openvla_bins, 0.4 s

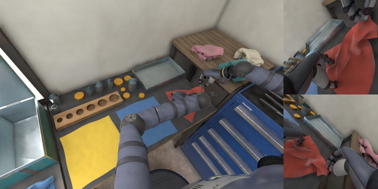R 358 -57 792, -6 59 81, -62 -66 43, 0, tips 17 42 123, 23 55 125, 6 52 124, -10 43 56, -22 42 51. L 212 60 792, -8 59 80, 39 76 -52, 60, tips 14 -7 124, 24 -77 125, 6 -87 125, -10 -40 66, -22 -40 59. Base. Camera 665, 8 -60 -80

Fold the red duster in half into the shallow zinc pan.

128 128 128 128 128 128 0 128 128 128 128 128 128 128 128 128 128 128 128 128 128 128 128 128 128 128 128 128 89 128 112 127 127 134 127 128 135 127 128 128 126 129 128 127 128 128 128
